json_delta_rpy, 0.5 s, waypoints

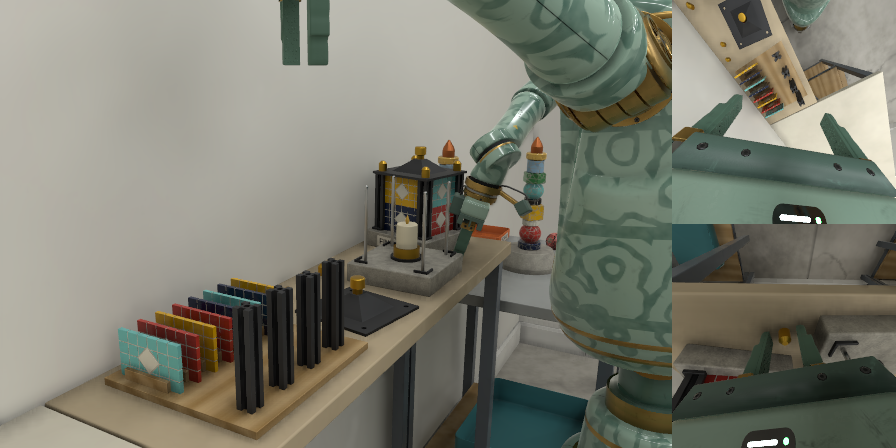R 381 -158 17, 27 9 -96, -32 95 0, 34. L 360 360 388, 0 0 -100, -78 62 0, 110. Base. Camera -83 943 379, 55 -80 -25, -83 -56 0

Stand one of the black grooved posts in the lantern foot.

{"right": {"position": {"x": 0.1, "y": -0.2, "z": 11.8}}, "left": {"position": {"x": -0.4, "y": -1.8, "z": -2.6}, "rotation": {"roll": 0.0, "pitch": 0.0, "yaw": -1.5}, "grip": 0.59}, "base": {"forward": 0.2, "left": -0.1, "turn_left": 0.0}}
